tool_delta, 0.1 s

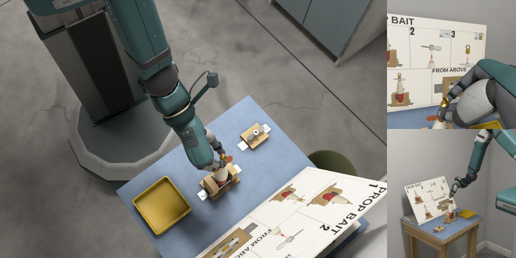R 42 821 274, 50 86 3, 6 0 -100, 3, tips 15 32 125, 17 55 126, 7 45 63. Camera 1022, -2 92 39, 100 2 0

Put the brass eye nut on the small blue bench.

R501500498500501501497t501513496i502486495m500500499
